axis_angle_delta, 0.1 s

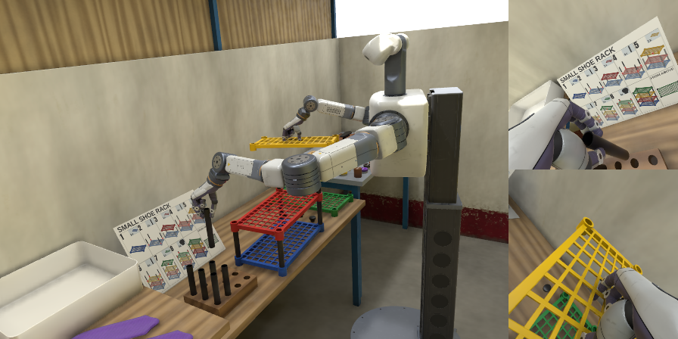R 550 -450 352, 0 1 -100, 100 1 0, 34, tips 16 12 124, 16 76 125, 6 45 63, -10 43 56, -22 42 51. L 677 323 295, 0 0 -100, -100 1 0, 14, tips 15 -31 124, 24 -59 125, 7 -60 125, -10 -40 58, -22 -41 53. Base. Camera 50 1474 848, 33 -89 -30, -94 -32 -10

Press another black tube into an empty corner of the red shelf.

right position: 0.0 0.0 0.1; gripper: 1.8; thumb: 0.1 1.7 -0.2; index: 0.1 -1.6 -0.2; middle: 0.0 0.0 0.0; ring: 0.0 0.0 0.0; little: 0.1 -0.1 0.0
left position: -0.6 -2.9 2.5; rotation: 0.00 0.00 -1.00 10.5; gripper: 0.0; thumb: 0.2 -2.0 -0.6; index: -0.2 1.1 -0.4; middle: -0.1 1.0 -0.4; ring: 0.0 -0.1 -0.2; little: 0.0 -0.1 -0.2
base: 0.0 0.0 0.0
